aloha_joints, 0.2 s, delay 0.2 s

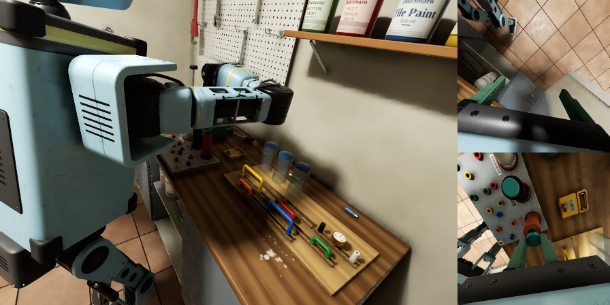R joints 99 41 -86 107 -91 93 16, 443 -181 183, 0 0 -100, 75 -66 0, 28. L joints -12 69 41 134 87 -114 32, 254 448 199, 0 -1 -100, 0 100 -1, 110. Torso joints 502. Base. Camera -287 -562 538, 81 31 -50, 42 -90 12
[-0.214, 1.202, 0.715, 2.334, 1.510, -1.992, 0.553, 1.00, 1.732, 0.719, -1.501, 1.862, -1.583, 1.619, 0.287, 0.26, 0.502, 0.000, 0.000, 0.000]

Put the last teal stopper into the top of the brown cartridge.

[-0.215, 1.201, 0.714, 2.333, 1.510, -1.992, 0.552, 1.00, 1.726, 0.702, -1.502, 1.851, -1.589, 1.614, 0.291, 0.13, 0.502, 0.000, 0.000, 0.000]
